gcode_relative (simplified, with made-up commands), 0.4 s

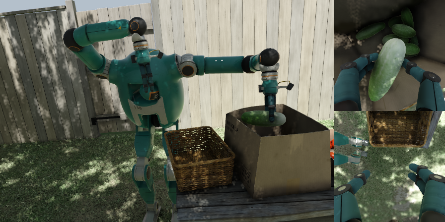R 430 96 1036, 6 6 -100, 95 31 7, 86, tips 0 -52 146, 12 51 147, -12 51 147. L 425 578 877, 22 1 -98, 95 -21 21, 53, tips 0 35 145, 12 -30 146, -12 -40 147. Camera 1343 324 1207, -94 -16 -29, -14 98 -10

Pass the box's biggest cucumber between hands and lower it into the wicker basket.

T1 G91 G1 X-5.3 Y30.3 Z-6.6 A4.4 B-0.6 C-14.8 S86.2
T2 G91 G1 X30.3 Y-39.7 Z73.7 A-1.8 B-9.6 C-1.6 S38.2
